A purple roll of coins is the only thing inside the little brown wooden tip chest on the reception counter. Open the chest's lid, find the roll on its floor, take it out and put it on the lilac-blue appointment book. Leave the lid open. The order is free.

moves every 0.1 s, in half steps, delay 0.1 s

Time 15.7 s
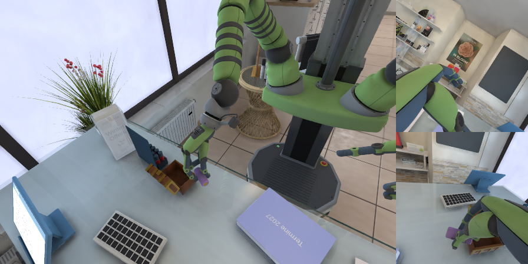C543 R498628338508595470409495459006t516528647i523562645m507536568e534531450 L580592315404524489498536593118t515527641i523390644m506390644e677514379

R627502422500468500500i495466483
R627502422497470500500
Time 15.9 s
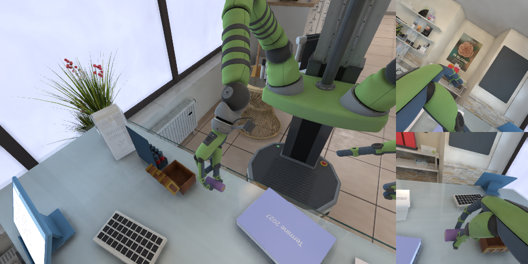C543 R506628334510595471412495453005t515528647i526562645m507536568e535532449 L580592315404524489498536593118t515527641i523390644m506390644e677514379

R624502422497472500500t505532496i494466483
R620504426497474500500
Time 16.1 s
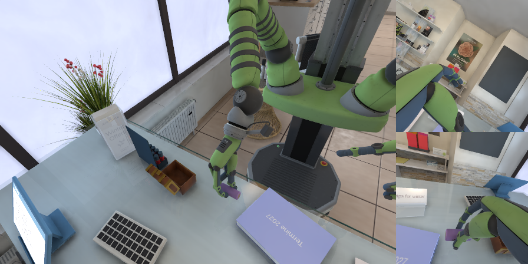C543 R518629326513595471417494444006t515528647i521562645m506536568e537533443 L580592315404524489498536593118t515527641i523390644m506390644e677514379

R613504430500478500500t506532495i498466483
R604506436500482500500i501467484
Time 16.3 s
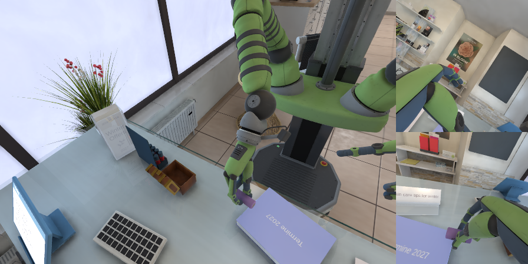C543 R528629320515595472421494439006t518528648i518563644m507536568e539535439 L580592315404524489498536593118t515527641i523390644m506390644e677514379

R594514442500488500500
R584522449499490499500
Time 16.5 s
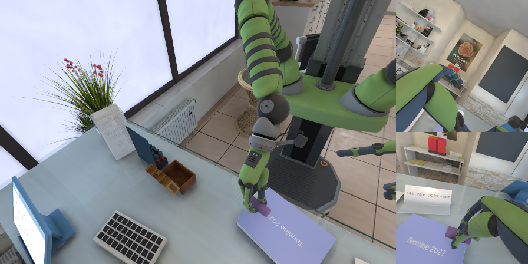C543 R535630315516595473424494436006t520528647i515563644m507536567e542537435 L580592315404524489498536593118t515527641i523390644m506390644e677514379

R575530457t500532496i504466484
R564532463e533526453
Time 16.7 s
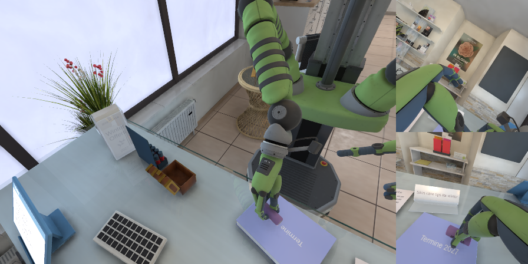C543 R542632311517595473425495434006t521528647i515563644m507536567e544540431 L580592315404524489498536593118t515527641i523390644m506390644e677514379

R545524475500498500500t498531496i504467485
R524512488499498501500
